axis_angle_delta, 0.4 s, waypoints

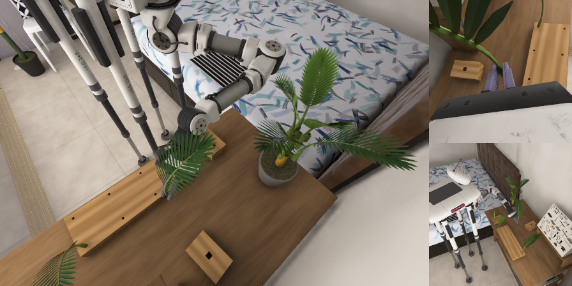R 524 -419 195, 4 -75 -66, -100 -8 3, 11. Base. Camera 719 -505 754, -25 46 -85, 86 50 2

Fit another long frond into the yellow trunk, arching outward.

position: 4.5 5.3 2.5; rotation: 0.00 0.03 1.00 27.2; gripper: 0.0
base: 0.0 0.0 0.0
